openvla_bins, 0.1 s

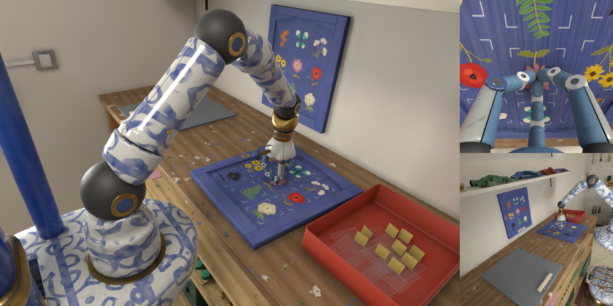R 147 79 945, -3 84 54, -5 -54 84, 5, tips 0 -10 146, 10 5 146, -8 6 146. Base. Camera 593, 3 -85 -53

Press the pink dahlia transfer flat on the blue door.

127 127 129 128 128 128 14 128 127 129 128 128 128 128 128 128 128 128 128
